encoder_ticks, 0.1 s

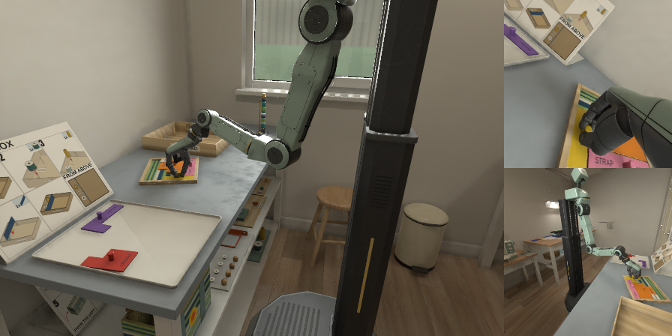R joints 19 10 97 17 -73 -28, 622 -108 33, 1 0 -100, 99 15 1, 3, tips 20 43 148, 31 64 150, 9 66 150, -13 52 67. Torso joints 681. Base. Camera -6 951 551, 26 -89 -38, -96 -29 2
2265,2160,3146,2243,1221,1732,3,20,43,148,31,64,150,9,66,150,-13,52,67,681,0,0,2048

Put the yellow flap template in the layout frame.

2265,2160,3147,2242,1220,1733,4,20,42,148,31,65,150,8,67,150,-13,52,67,681,0,0,2048
